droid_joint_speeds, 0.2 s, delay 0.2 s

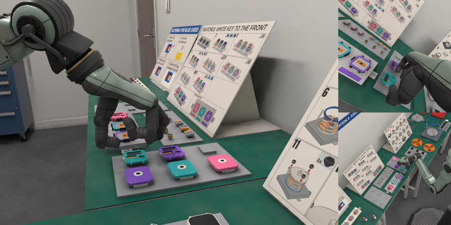R joints 7 3 108 17 -78 -27, 577 15 839, -1 1 -100, 93 36 -1, 28, tips 22 23 129, 22 89 131, 8 52 89, -14 48 79. Torso joints 672. Camera 709 -461 1050, -12 95 -28, 99 12 -3

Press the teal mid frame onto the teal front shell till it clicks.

[-0.01, -0.01, -0.02, 0.00, 0.04, 0.00, 0.75, 0.000, 0.000, 0.000, 0.000, 0.000, 0.000, 0.000, 0.000, 0.000, 0.000, 0.000, 0.000, 0.000]
